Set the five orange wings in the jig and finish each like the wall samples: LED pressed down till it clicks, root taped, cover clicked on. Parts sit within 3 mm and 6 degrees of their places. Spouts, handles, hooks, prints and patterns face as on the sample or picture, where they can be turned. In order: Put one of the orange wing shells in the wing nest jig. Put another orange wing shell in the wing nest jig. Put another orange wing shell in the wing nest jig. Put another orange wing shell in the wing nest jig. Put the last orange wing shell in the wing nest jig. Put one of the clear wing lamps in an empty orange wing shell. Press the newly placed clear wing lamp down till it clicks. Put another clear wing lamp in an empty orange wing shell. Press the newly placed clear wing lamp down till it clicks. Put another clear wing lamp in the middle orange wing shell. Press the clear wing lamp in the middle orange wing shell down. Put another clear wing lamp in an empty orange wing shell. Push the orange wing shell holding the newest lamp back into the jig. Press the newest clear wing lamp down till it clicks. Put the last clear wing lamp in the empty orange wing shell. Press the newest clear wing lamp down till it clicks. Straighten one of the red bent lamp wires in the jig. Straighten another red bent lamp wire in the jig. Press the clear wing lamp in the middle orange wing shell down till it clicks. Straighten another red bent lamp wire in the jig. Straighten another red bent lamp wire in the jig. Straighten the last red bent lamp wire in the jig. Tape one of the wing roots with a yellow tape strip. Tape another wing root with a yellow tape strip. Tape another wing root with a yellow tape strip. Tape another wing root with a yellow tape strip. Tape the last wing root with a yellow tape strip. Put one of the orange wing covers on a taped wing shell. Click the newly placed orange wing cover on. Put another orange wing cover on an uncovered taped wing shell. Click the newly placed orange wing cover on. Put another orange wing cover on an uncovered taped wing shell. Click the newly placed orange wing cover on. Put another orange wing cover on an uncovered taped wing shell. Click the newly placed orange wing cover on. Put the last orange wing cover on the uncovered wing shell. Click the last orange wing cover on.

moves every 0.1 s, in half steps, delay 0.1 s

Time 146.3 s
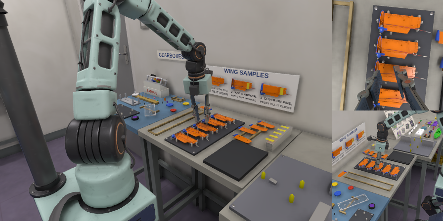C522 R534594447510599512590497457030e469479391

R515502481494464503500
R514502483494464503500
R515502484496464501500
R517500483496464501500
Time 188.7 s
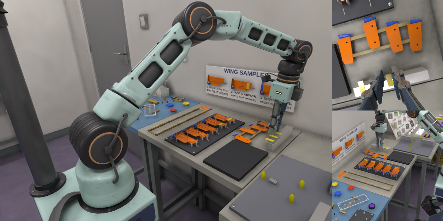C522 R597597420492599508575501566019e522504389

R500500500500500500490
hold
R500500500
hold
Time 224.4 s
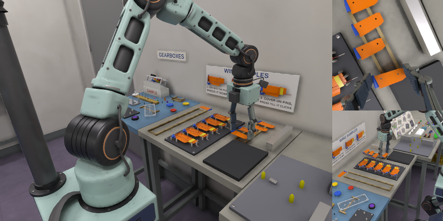C522 R566597423505600505550502413071e492485393

R407488538500492500500
R399496544500492500500
R399498541499494501500
R402504541499494501500
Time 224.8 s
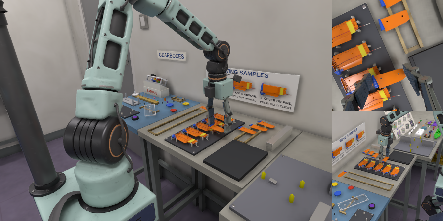C522 R545595431505600505555501417071e479479388

R412510537501492501500
R431510528501494501500
R455510518
R479506510
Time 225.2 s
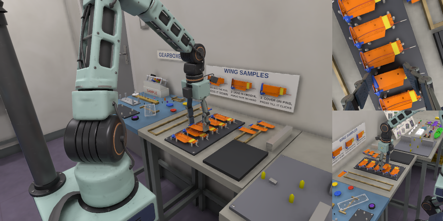C522 R528596438505600505559501419071e471476386

hold
hold
hold
R500506497499498501500
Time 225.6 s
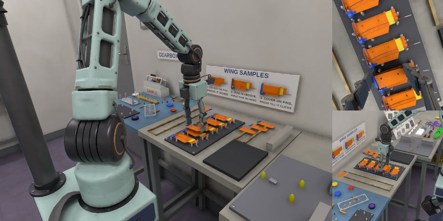C522 R526597439505600505559501419071e471476386

R501512496
R500514497
R499510499
R500506500
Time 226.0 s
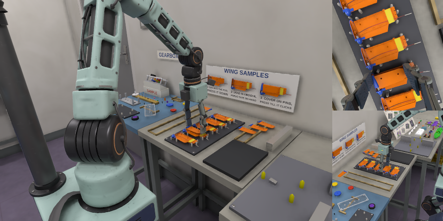C522 R526599438504600505559501419071e471477387

Re494504509
hold
hold
R501502499500500500500
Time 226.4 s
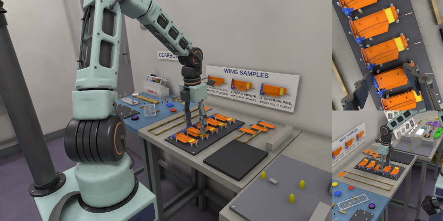C522 R526599438504600504559501419071e471477388

R501502499500500500507
hold
hold
hold
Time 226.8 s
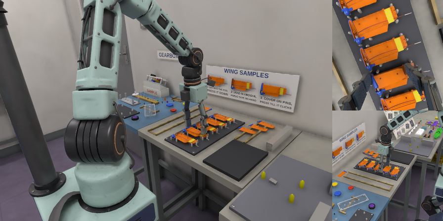C522 R526599438504600504559501419079e471477388

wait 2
R500498500
R500490500
R500484500
R499488501
hold
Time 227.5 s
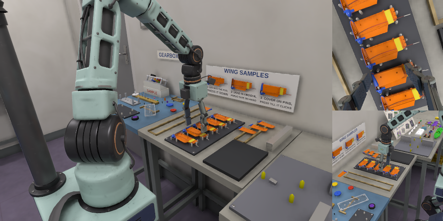C522 R526597438504600504559501419079e470477387

hold
hold
R499500496497494503460
R496500493494488506460
R496502493494486506460
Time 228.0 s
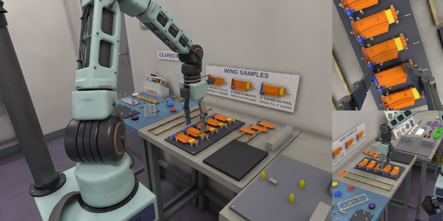C522 R526597438503600504561501420076e470477387

R494504494494488506460
R496508496496492504460
R500512500499498501461
R500512500
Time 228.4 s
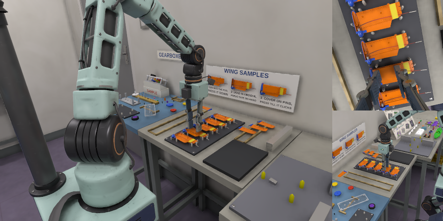C522 R525598436499600500567500426025e472477389

R500512500
hold
hold
R500516500
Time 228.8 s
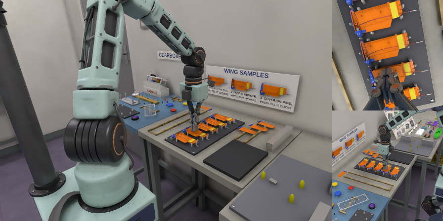C522 R525599437499600500567501426000e472478389

R500526500
R500532500
R500538500
R500540500
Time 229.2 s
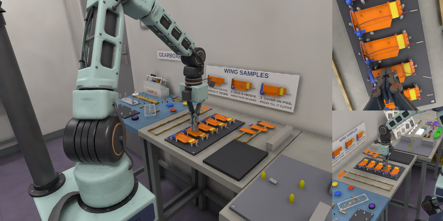C522 R525600436499600500567501426000e473478390

hold
hold
R500526500
R500512500
R501498499
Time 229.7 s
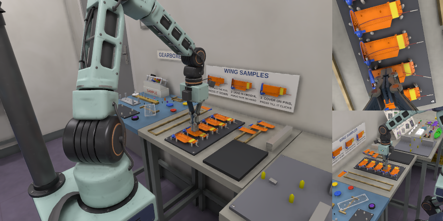C522 R525600437499600500567501426000e473478390

R503486500500500500540
R514478500500500500540
R531478499501502499540
R559486499501504499540
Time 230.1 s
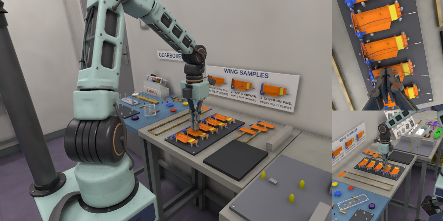C522 R526597436499600500567500426006e473478388

R588492499503506497540
R605496498503508497540
R610496498501508496540
R609500500501508496500
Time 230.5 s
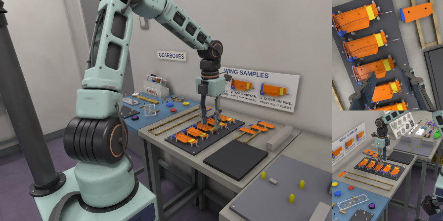C522 R544595436501600501564501423060e480481393

R607502498503508494500
R605506498504508496500e557542527
R595510500503508497500
R572512500501506496500
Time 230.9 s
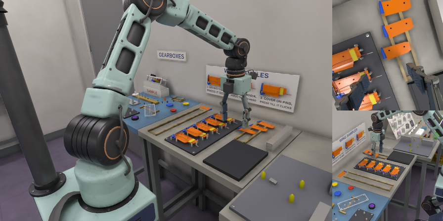C522 R567595436503600503559501419086e493490399

R548510499
R523504500
hold
hold
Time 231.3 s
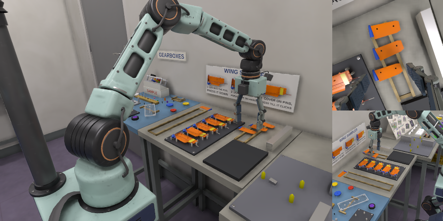C522 R579597436504600503557500418086e501496402

hold
R504510501501500499500
R509520503
R507524501
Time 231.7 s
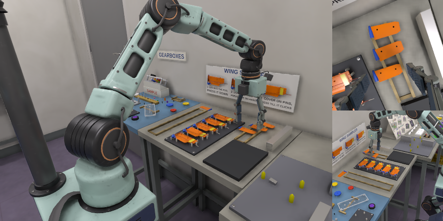C522 R579598437505600504557501418086e501496402

R504520501
R503516500
R503514500
R503508497
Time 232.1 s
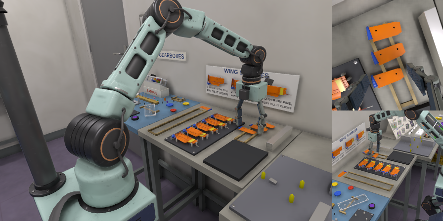C522 R580602437505600504557501418086e502498403

R503502494
R506500491
R506500494
hold
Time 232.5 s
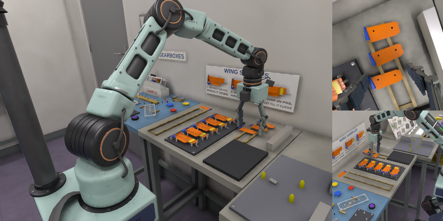C522 R581603436505600504557501417086e503498403

hold
R500500500500502500484
hold
hold
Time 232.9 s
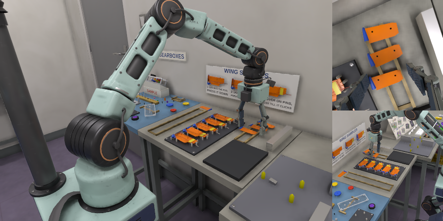C522 R581603436505600504556501417083e503498403

hold
hold
hold
hold
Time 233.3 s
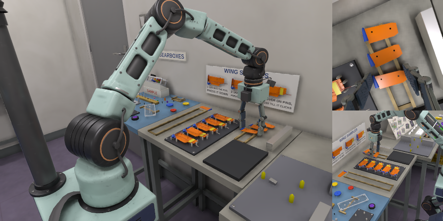C522 R582603436505600504556501417070e503498403

hold
R500500500500500500508
hold
hold
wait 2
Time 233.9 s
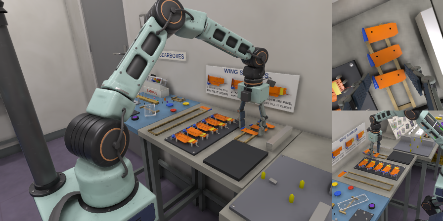C522 R581603436505600504556501417078e503498403

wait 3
R499500499500502500500
R499500499500506500491
hold
hold
